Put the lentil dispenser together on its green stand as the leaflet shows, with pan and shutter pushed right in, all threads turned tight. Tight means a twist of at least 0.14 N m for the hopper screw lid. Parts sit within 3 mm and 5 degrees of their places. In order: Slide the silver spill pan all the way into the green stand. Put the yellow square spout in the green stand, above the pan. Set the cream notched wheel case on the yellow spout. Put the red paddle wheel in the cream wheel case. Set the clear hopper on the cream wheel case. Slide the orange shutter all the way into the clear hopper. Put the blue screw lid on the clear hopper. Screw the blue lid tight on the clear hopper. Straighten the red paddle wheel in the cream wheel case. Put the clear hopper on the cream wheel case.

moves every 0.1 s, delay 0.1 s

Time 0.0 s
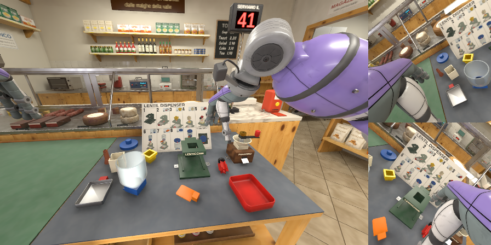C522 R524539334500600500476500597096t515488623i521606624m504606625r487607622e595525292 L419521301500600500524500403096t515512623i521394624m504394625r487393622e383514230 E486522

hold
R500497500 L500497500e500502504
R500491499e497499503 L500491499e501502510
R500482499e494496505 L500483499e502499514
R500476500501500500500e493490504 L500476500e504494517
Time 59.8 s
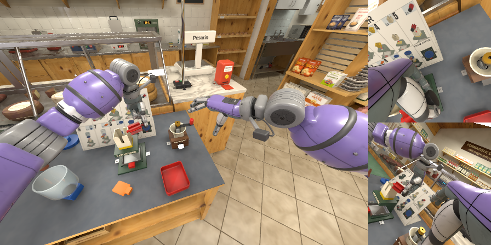C541 R515570332462588528429453553096t515488623i521606624m504606625r487607622e610560265 L455589352524586456542450425018t517476624i516433625m506455563r490457556e414554292 E500541

L495491496492526496500e502483505
L495494496491525497500e505484506
L495495496491525498500e508486508
L495498495490526500500t502467488e509486508
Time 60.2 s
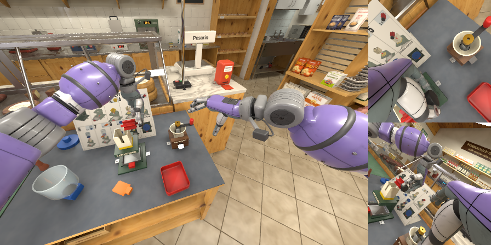C541 R515570332462588528429453553096t515488623i521606624m504606625r487607622e610560265 L452586349508579439510438422018t517476624i516433625m506455563r490457556e415548295 E500541

L495497494491526501500e510484508
L495498493491525501500e510486506
L494499493491525502500e511487506
L493502493491526503500e509487505
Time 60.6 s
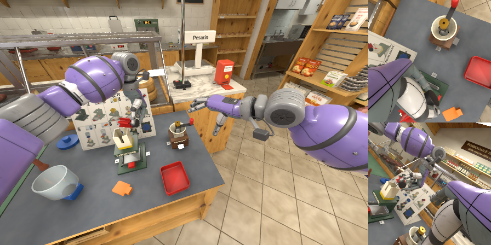C541 R515570332462588528429453553096t515488623i521606624m504606625r487607622e610560265 L449584346482569430482428433018t516476624i516433625m506455563r490457556e419542298 E500541

L492502493492526504500e507486504
L491502491492526504500e505487502
L490502490493526505500e502489501
L488505490493526506500e499491500
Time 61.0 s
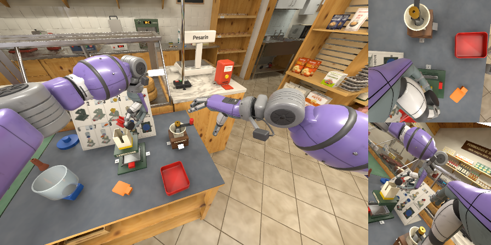C541 R515570332462588528429453553096t515488623i521606624m504606625r487607622e610560265 L444585343451559436464419453018t516476624i516433625m506455563r490457556e422536300 E500541

L488506490493525507500e497490499
L487506489494525507500e494488498
L487507489495524507500e492492496
L489509489496521506500
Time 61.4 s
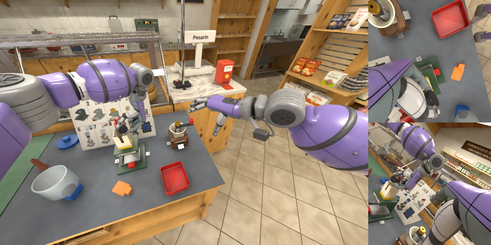C541 R515570332462588528429453553096t515488623i521606624m504606625r487607622e610560265 L437587339424547455459412476018t516476624i516433625m506455563r490457556e421532299 E500541

L491509491498517506500
L493510494499512504500
L496507497499507502500
L498503499499503501500
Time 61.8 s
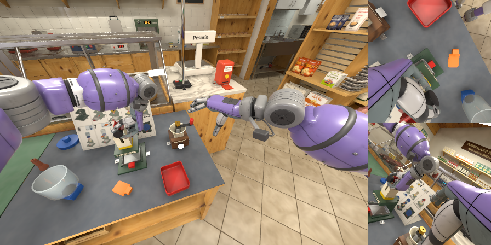C541 R515570332462588528429453553096t515488623i521606624m504606625r487607622e610560265 L433591336413540472462408488018t516476624i516433625m506455563r490457556e418532298 E500541

L500501500
hold
hold
L500503499502501501500
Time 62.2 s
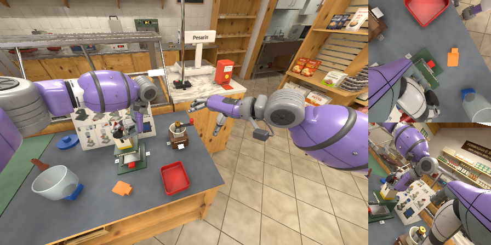C541 R515570332462588528429453553096t515488623i521606624m504606625r487607622e610560265 L433591336412539473462408490018t516476624i516433625m506455563r490457556e418532298 E500541

L500507498503502502500
L500509498
L500511500
L500512500
